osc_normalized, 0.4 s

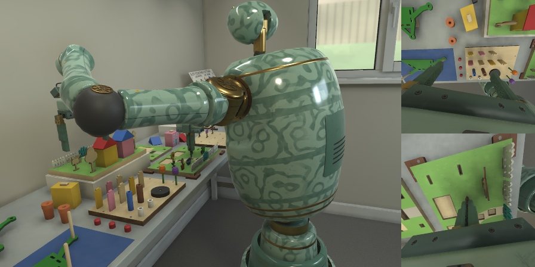R 476 -79 34, 0 0 -100, -97 -26 0, 3. L 404 439 207, 0 0 -100, 0 -100 0, 110. Base. Camera -338 862 420, 61 -75 -25, -79 -62 -5

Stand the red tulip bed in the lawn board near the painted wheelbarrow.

[0.001, -0.005, -0.007, 0.000, 0.000, 0.000, 0.62, 0.000, 0.000, 0.000, 0.000, 0.000, 0.000, -1.00, 0.000, 0.000, 0.000]
